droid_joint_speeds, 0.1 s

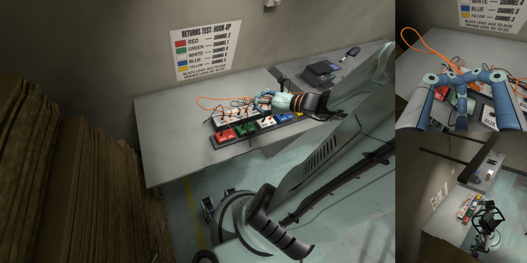R joints 56 6 133 79 68 -14, 361 -173 1084, 75 41 -52, 12 -86 -50, 0, tips 0 -1 132, 10 5 133, -6 6 132. Torso joints 268. Base. Camera 39 188 1503, 51 -17 -85, -31 -95 0

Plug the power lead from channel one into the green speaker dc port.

[0.15, 0.22, 0.10, 0.22, 0.02, 0.23, 0.84, 0.000, 0.000, 0.000, 0.000, 0.000, 0.000, 0.000, 0.000, 0.000, 0.000, 0.000, 0.000, 0.00]
